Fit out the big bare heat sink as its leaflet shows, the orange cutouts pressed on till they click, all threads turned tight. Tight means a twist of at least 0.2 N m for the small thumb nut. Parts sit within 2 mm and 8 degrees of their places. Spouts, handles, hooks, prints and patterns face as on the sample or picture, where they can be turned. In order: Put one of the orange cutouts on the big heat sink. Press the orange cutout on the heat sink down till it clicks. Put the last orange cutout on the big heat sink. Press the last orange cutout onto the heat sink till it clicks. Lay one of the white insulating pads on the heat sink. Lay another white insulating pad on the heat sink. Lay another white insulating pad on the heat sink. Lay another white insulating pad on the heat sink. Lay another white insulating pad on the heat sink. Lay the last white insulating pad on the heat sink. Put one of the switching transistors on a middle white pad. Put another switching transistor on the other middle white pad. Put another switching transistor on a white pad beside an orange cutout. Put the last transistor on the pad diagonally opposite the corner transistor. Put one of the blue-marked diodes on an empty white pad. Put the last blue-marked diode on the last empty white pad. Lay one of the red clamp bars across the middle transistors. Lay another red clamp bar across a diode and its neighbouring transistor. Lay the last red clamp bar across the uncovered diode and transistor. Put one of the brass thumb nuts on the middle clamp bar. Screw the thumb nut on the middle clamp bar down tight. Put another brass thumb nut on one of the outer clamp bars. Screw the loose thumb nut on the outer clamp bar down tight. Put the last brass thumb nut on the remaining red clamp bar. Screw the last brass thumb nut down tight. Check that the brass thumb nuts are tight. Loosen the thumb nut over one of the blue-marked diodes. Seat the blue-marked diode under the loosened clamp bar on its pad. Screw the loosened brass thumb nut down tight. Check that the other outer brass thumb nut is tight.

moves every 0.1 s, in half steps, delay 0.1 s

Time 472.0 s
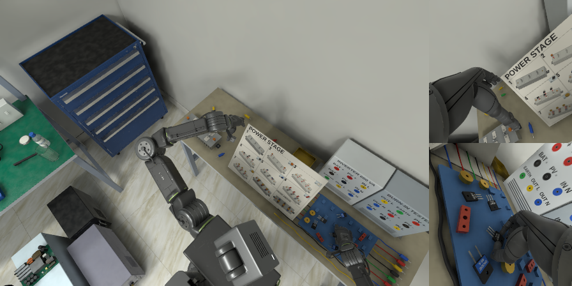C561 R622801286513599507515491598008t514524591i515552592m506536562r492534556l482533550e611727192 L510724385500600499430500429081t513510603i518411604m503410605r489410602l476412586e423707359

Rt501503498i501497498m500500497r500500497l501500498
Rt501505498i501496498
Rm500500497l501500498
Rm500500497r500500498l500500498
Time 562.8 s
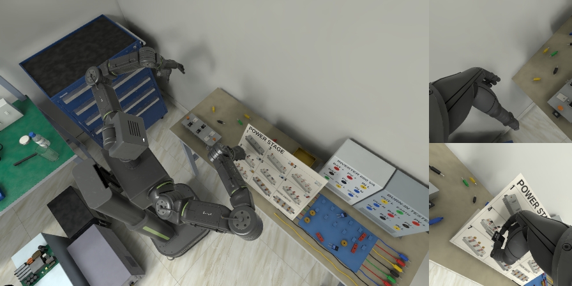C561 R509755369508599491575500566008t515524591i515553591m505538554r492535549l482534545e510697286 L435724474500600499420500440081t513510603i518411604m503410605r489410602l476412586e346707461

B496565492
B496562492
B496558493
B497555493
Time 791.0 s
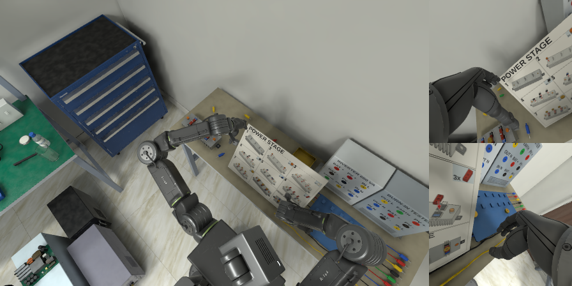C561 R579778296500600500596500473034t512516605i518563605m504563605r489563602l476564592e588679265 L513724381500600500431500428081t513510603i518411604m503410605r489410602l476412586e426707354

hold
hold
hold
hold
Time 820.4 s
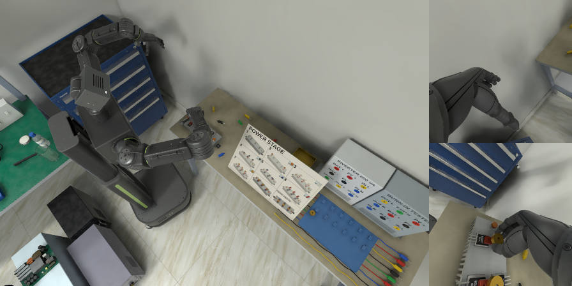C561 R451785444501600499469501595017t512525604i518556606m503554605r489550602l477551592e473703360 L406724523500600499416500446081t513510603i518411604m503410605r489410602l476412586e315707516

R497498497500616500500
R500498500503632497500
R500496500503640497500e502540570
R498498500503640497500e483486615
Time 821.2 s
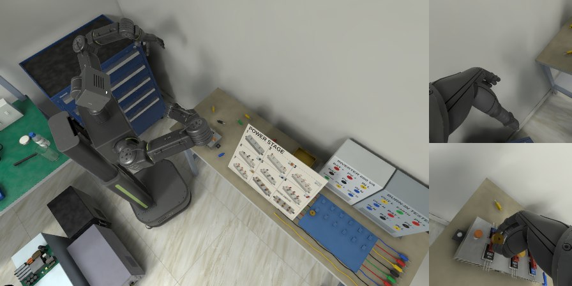C561 R450785445499600500584501554017t511525604i518556606m503554605r489550602l477551592e471706380 L406724523500600500416500446081t513510603i518411604m503410605r489410602l476412586e315707516

R500496498497640497500e401434620
R500496498499640498500e411458598
R500496498499634498500e424476578
R500496500500608500500e443488556
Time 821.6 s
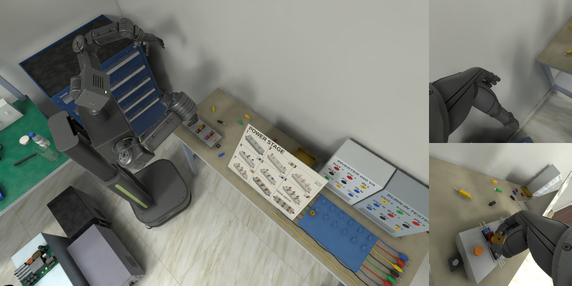C561 R451785445500600500594500467017t512524604i518555606m503554604r489550602l477551592e455693401 L405724523500600500416500446081t513510603i518411604m503410605r489410602l476412586e315707516

R500496500500576500500t504513496i499491497m500497499e463496536
R498498500500542502500t502505499i500497499m500499500
R499498498500520502500t501500500i500501500m500501500r500501500l500501500
R499498498500508502500t501499500i500501500r500502500l500502500
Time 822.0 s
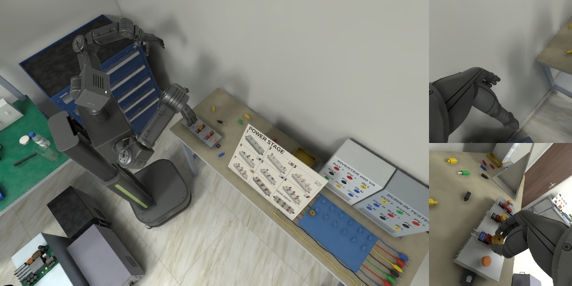C561 R451784445501600501565500424018t511524604i518555606m503554605r489550602l477551592e448692408 L406724523500600500416500446081t513510603i518411604m503410605r489410602l476412586e315707516

Rt501498500i500502500m500502499r500503500l500503500
Rt501498500i500502500m500502500r500503500l500503500
Rt501495500i500505500m500506500r500507500l500507500
Rt501494500i500505500m500506500r500511500l500510500
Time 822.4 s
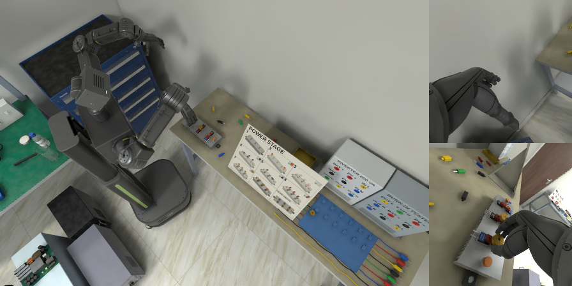C561 R451784445500600500563500422022t511522604i518557606m503556605r489552602l477553592e448692408 L406724523500600499416500446081t513510603i518411604m503410605r489410602l476412586e315707516

Rt501496500l500509500
Rt501498500m501502500l500506500
hold
hold
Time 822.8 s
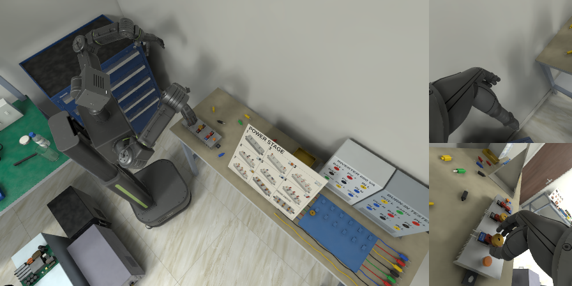C561 R451784445500600500563500422033t512516604i518562606m503562605r489562602l477563592e448692408 L406724523500600499416500446081t513510603i518411604m503410605r489410602l476412586e315707516

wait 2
R499498498500486500500
R499498498498466500500e508500492
R499498496498430500500e526504475
R499498496500398500500e541504458
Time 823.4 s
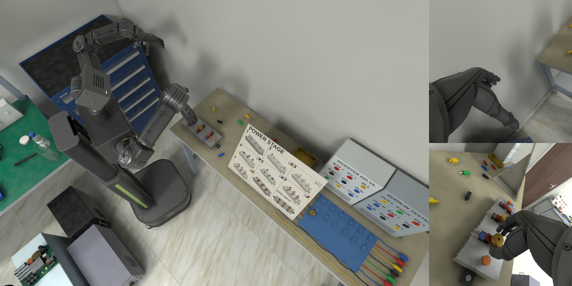C561 R451784445500600500568500427034t513516604i518563606m504562605r489563602l477565592e448691408 L406724523500600499416500446081t513510603i518411604m503410605r489410602l476412586e315707516

R499500498502374500500
R499498498502364500500e540482437
R497498497502362500500
R495498497500362500500e569514401
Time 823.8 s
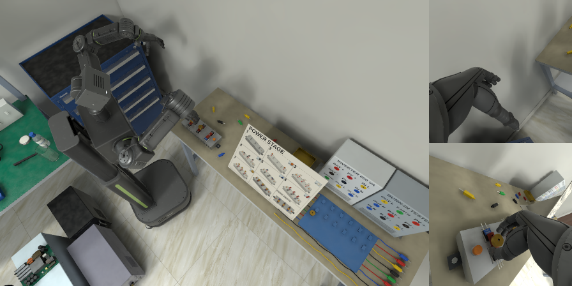C561 R451784445500600500600500494034t513516604i518563606m504562605r489563602l477565592e454690400 L406724523500600499416500446081t513510603i518411604m503410605r489410602l476412586e315707516

R497500495500364500500e580536381
R499500496500364500500e582552363
R501500494501364502500e569560356
R501498494501364502500e553560363
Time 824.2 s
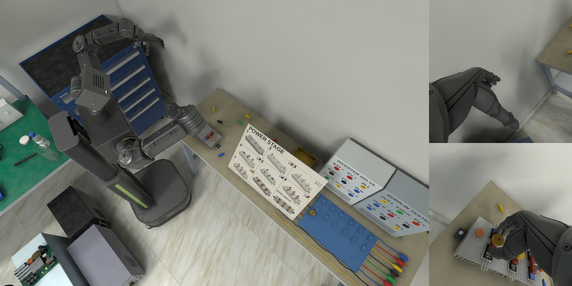C561 R450784445500600499580501560034t513516604i518563606m504562605r489563602l477565592e466694382 L406724523500600499416500446081t513510603i518411604m503410605r489410602l476412586e315707516

R501498494501364502500e536550385
R501500494502368500500e512510433
R500500498503390503500e488464491
R504496501506418501500e478446522
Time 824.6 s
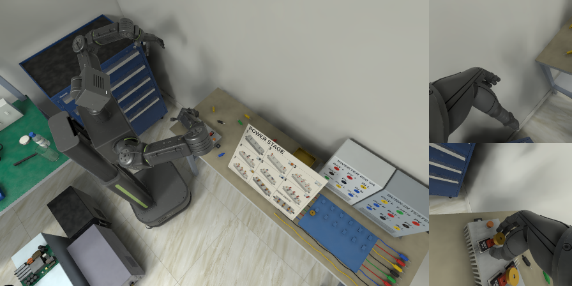C561 R450785443501600497503503600034t513516604i518563606m504562605r489563602l477565592e473701363 L406724523500600500416500446081t513510603i518411604m503410605r489410602l476412586e315707516

R507494506504440501500
R505494505504448499500
R502498500502444500500e533602456
R501500496500424500500
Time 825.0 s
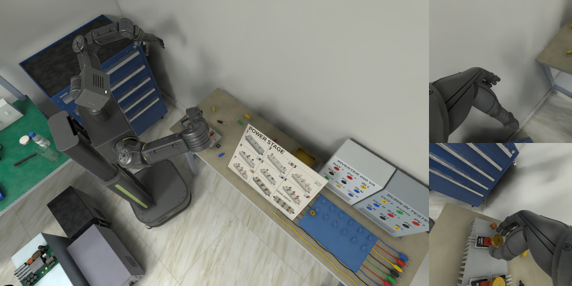C561 R450784445501600499466501594034t513516604i518563606m504563605r489563602l477565592e471697364 L405724523500600499416500446081t513510603i518411604m503410605r489410602l476412586e315707516

R504500493500396502500
R501498496500374502500
R499498498501366502500t500502500i499497499m500499500r500498500l500499500
R498498500501396502500t500507500i499494499m500494500r500492500l500493500e496544567
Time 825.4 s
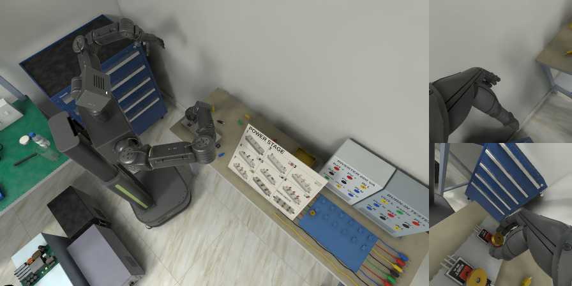C561 R451784444501600499425502566034t513516604i518563606m504563605r489563602l477565592e476718361 L406724522500600500416500446081t513510603i518411604m503410605r489410602l476412586e315707516

R498498500502438500500t500511500m500489500r500489500l500489500
Rt500506500i500496500r500494500l500493500
R499500496500498500500t500498500i500497500m500496500r500496500l500495500
R499500496500538500500t500498500i500497501m500501500
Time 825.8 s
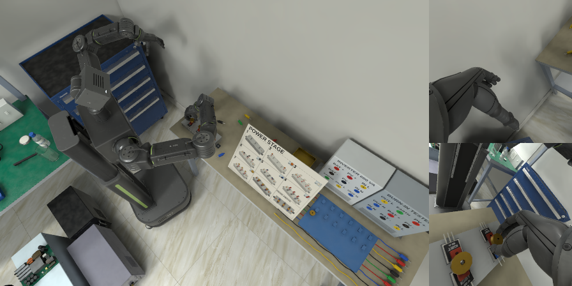C561 R451784444500600500403500525021t513522605i518557605m504554605r489554602l477556592e475723369 L406724523500600499416500446081t513510603i518411604m503410605r489410602l476412586e315707516

R499502498500582498500t500501500i500500501m500499500r500498500l500498500e505474444
R499500496500618498500t501508498i500498499m500497499r500497500l500498500
R501500496500634498500t501515496i500494498m500495499e495416441
R499498498502622500500t502519494i500491497m500493498
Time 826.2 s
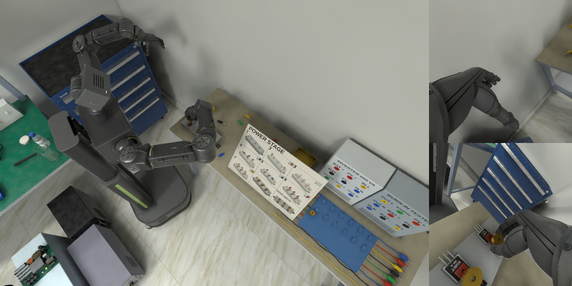C561 R451785444501600499425502566020t513523604i518556605m503555606r489551602l477553592e476720363 L406724523500600499416500446081t513510603i518411604m503410605r489410602l476412586e315707516

R499496498504602501500i499490497m500492497
R497496497503584503500i499489497m500491497r500499500l500499500e483422512
R495498497501578502500e500492492
R495498497500596502500
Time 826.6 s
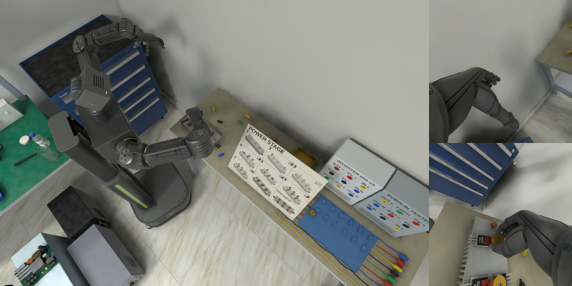C561 R451785444501600499475501597018t513525604i518556605m503555606r489550602l477552592e473703360 L406724523500600499416500446081t513510603i518411604m503410605r489410602l476412586e315707516

R499498498500618500500i499491497
R500496500502634499500
R500496502503640497500e500532576
R498496501503640497500e482476619
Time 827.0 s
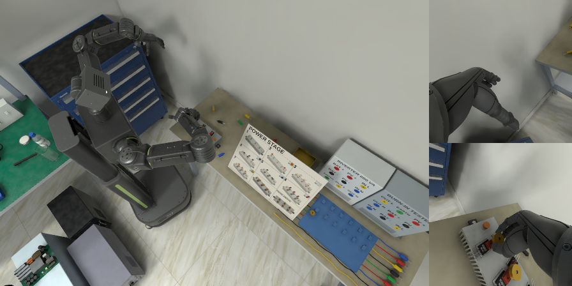C561 R450785444499600498540502592017t512525604i518556605m502555606r489549602l476551592e475712360 L406724523500600500416500446081t513510603i518411604m503410605r489410602l476412586e315707516

R498496500501640496500e459428646
R500496500501640496500e434406657
R500496498499640498500e413402652
R502496499499640498500e402414637
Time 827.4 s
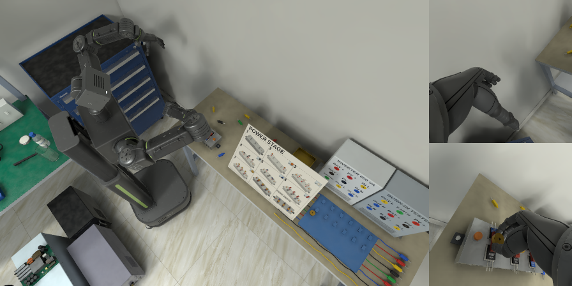C561 R450785445499600500594501534017t512525604i518556605m502555606r489549602l476551592e470705381 L406724523500600500416499446081t513510603i518411604m503410605r489410602l476412586e315707516

R502496499499640498500e402436617
R502496499499640498500e411458596
R500496498499632498500e424476577
R499496498498604500500e446488553
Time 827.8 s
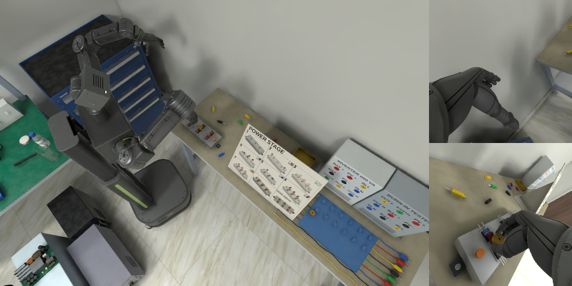C561 R451785445500600500593500464018t512524604i518555605m502554606r489549602l476551592e455693401 L405724523500600500416500446081t513510603i518411604m503410605r489410602l476412586e315707516

R499496498500572500500t502512497i499494499m501494498e465496533
R499496498500540500500t501503499i500498499m500498499
Rt500499500i500501500m500501500r500501500l500501500
Rt501499500i500501500r500502500l500502500
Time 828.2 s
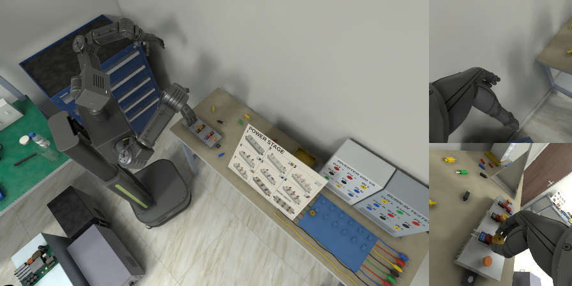C561 R451785445501600501564500423019t511523604i518556605m502555606r489549602l476551592e448692408 L406724523500600500416500446081t513510603i518411604m503410605r489410602l476412586e315707516

R497498497500502502500t501498500i500502500m500501500r500503500l500503500
Rt501498500i500502500m500502500r500503500l500503500
Rt500494500i500507500m500508499r500508500l500508500
Ri500507500m501507499r500510500l500510500
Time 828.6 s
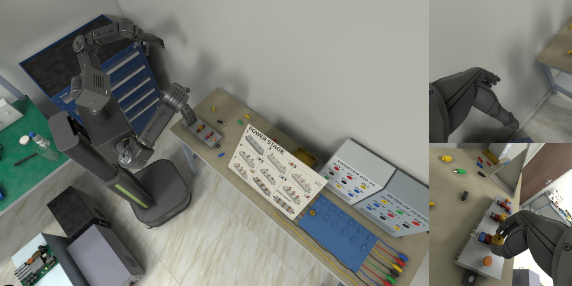C561 R451784445500600500563500422024t512521604i518559605m502558606r489553602l476555592e447692408 L406724523500600499416500446081t513510603i518411604m503410605r489410602l476412586e315707516

Rt500496500i500504500m501504499r500509500l500509500
hold
Ri500499500
hold
hold
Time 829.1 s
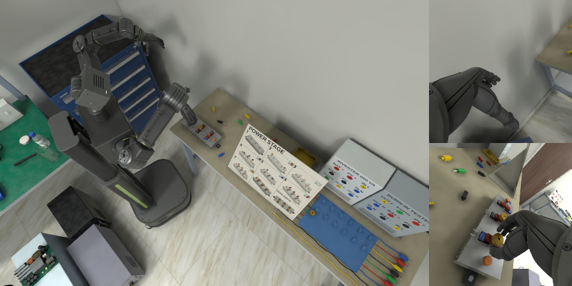C561 R451784445500600500563500422034t512516604i518563605m503563605r489563602l476565592e448692408 L406724523500600499416500446081t513510603i518411604m503410605r489410602l476412586e315707516

R501498496500486500500
R501498496498466500500e511500490
R501498496498430500500e529504474
R499500496500398500500e543504457
R499500498502374500500
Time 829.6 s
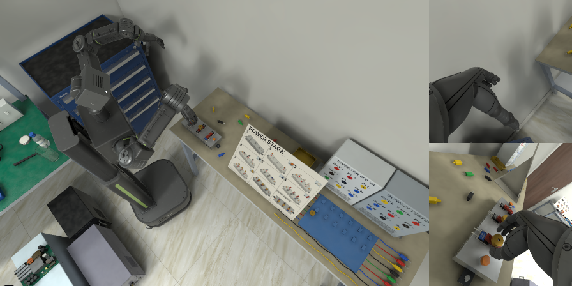C561 R451784445500600500571499430034t512516604i518563605m503563605r489563602l476565592e449692407 L406724523500600499416500446081t513510603i518411604m503410605r489410602l476412586e315707516

R497498497502364500500e537482439
R497498497500362500500e542484428
R495498497500362502500e567512401
R497498495500364502500e578534381
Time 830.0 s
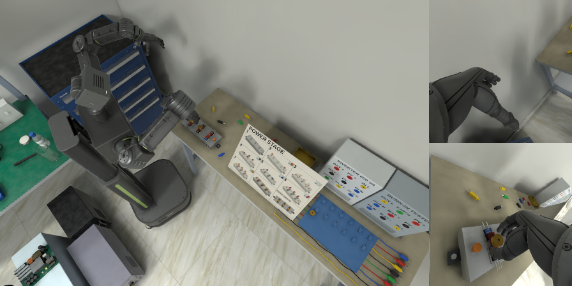C561 R451784445500600500600500504034t512516604i518563605m503563605r489563602l476565592e456690397 L406724523500600499416500446081t513510603i518411604m503410605r489410602l476412586e315707516

R499498496501364502500e585558358
R501500494502364500500e572566355
R501500494502364500500e553560365
R501500494502364500500e533546389
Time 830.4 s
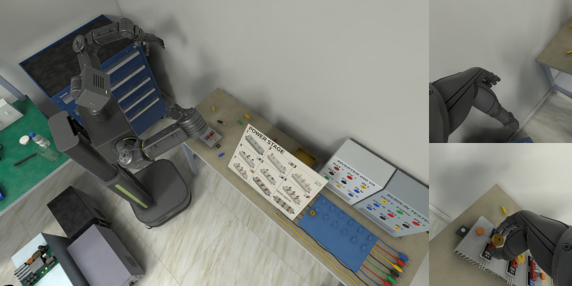C561 R450784445500600498566501575034t512516604i518563605m503563605r489563602l476565592e469697376 L406724523500600499416500446081t513510603i518411604m503410605r489410602l476412586e315707516

R501500496501368502500e509504436
R500498498503390503500e488462489
R504494501503418503500e479448520
R507494506504438501500
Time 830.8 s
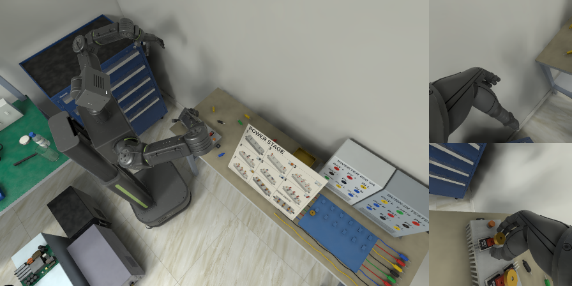C561 R450785443500600497495503600034t512516604i518563605m503563605r489563602l476565592e472699363 L406724523500600500416500446081t513510603i518411604m503410605r489410602l476412586e315707516

R505496505504446501500
R502498500502442500500e534608459
R501500494500420500500
R502500492500394500500
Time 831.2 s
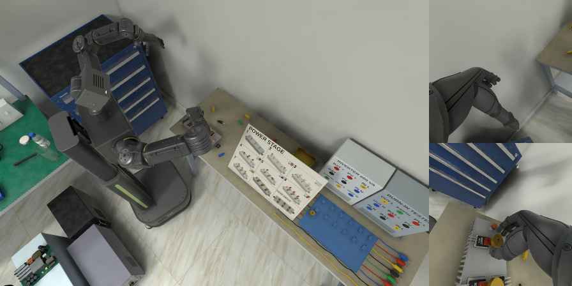C561 R450784445501600499465501594034t512516604i518563605m503563605r489563602l476565592e473703361 L405724523500600499416500446081t513510603i518411604m503410605r489410602l476412586e315707516

R501500496501372502500
R498498500501368504500t501502500i500498500m500498500r500497500l501499500e499572574
R498498500501400502500t501507500i500493500m500492500r500491500l501493500
R498498500502442500500t500508500i500491500m500491500r500495500l500492500
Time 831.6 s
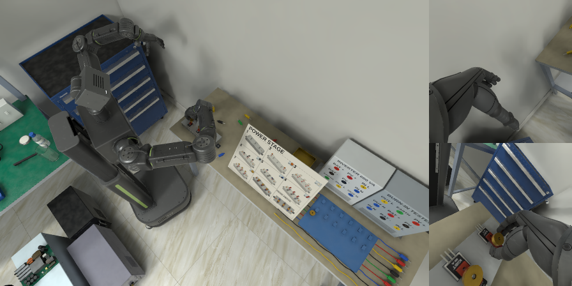C561 R451785444501600499413501549034t512516604i518563605m503563605r489562602l477565592e476721364 L406724523500600500416500446081t513510603i518411604m503410605r489410602l476412586e315707516

Rt500505500i500498500m500499500r500496500
R499498496500502500500t500499500i500499500m500499500r500497500l500499500
R501498496500544500500t500499500i500499500r500494500l500495500e503488472
R500500498500588498500t501507498i499494499m500496499
